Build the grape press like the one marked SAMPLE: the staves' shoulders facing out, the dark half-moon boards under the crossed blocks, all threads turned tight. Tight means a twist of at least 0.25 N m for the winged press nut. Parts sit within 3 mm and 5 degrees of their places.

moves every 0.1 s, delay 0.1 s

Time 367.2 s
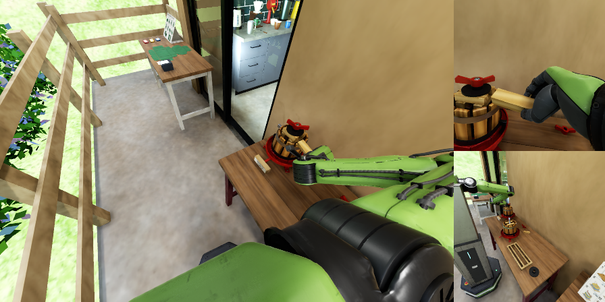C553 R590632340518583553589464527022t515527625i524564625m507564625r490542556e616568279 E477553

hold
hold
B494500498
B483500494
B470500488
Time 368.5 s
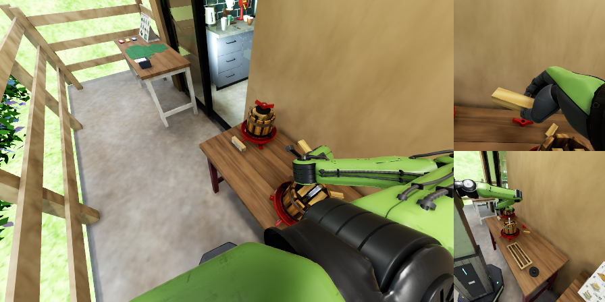C553 R590632340517583553589464527022t516527624i524565625m507564625r490543555e618568275 E477553

B442502479
Rt502516496 B450501482
R498500502 B460501487
B471501490
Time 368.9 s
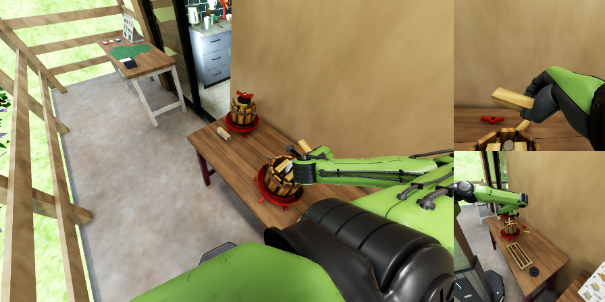C553 R589632340517583553589464527022t516527625i524564625m507564625r490543555e616568278 E477553

B484501494
hold
hold
hold
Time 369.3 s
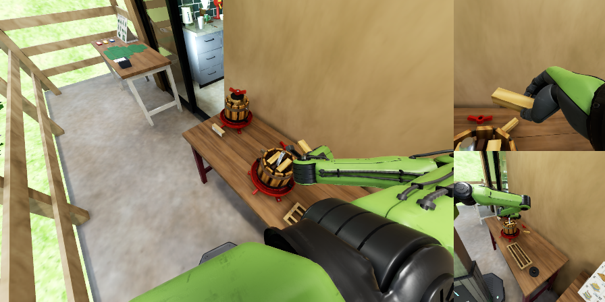C553 R589632340517583553589464527022t516527625i524564625m507564625r490543555e616568280 E477553

hold
hold
R494494504502498502500 B500500500
R485489512504495504500
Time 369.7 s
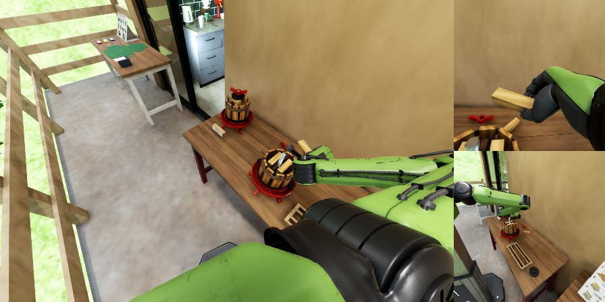C553 R589632340517583553589464527022t516527625i524564625m507564625r490543555e616568279 E477553

R475484519505492506500t501516495i498491498
R468482521506490508500
R464480518506488510500
R461482513504486511500
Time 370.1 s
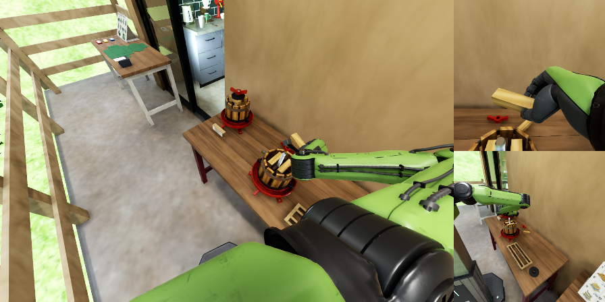C553 R579625348503580561589470535022t515527624i524564626m507564625r490543555e615565282 E477553

R459489507502485511500e499499502
R459496501499485510500
R461503494497485510500
R466507488496485509500e499490504
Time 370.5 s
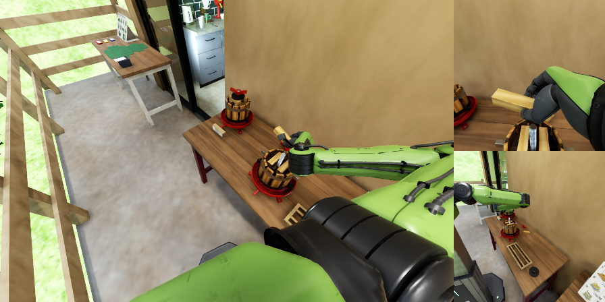C553 R561622350479578559583482553022t515527624i523564626m507564625r490543555e615568281 E477553

R476512485494487506500e493460526
R484516485492491503500e492463526
R491520483492493501500e499496502
R502525478491497498500e507519483
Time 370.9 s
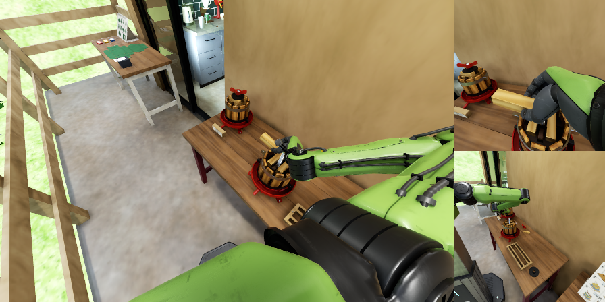C553 R552627344464580548574494567022t515527624i523564626m507564625r490543555e614559287 E477553

R513527474491500494500e508527475
R521522478493503491500e507525476
R523516487495505489500
R521509495497505491500
